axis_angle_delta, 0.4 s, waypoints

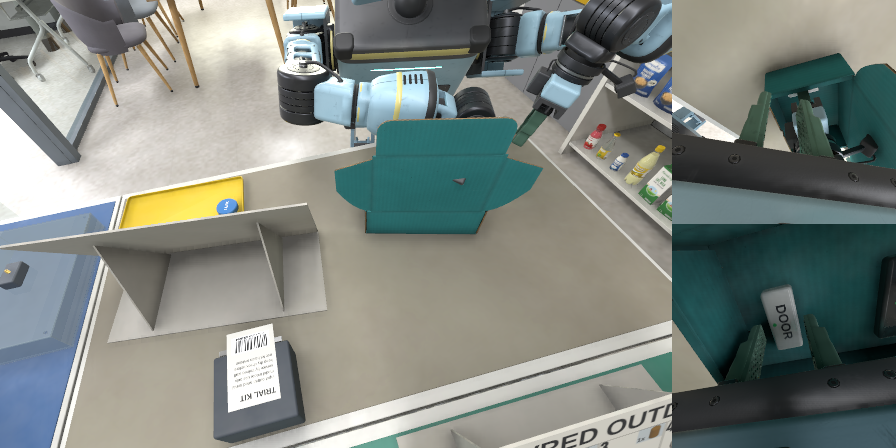R 455 84 37, 0 0 -100, -2 -100 0, 42. L 436 200 182, -1 -26 -97, 87 -48 12, 29. Base. Camera 970 -117 587, -62 -8 -78, -4 100 -7

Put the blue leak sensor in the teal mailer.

right position: -0.6 -0.4 8.2; rotation: -0.01 -0.14 -0.99 0.4
left position: 0.0 0.0 0.0
base: 0.0 0.0 0.0
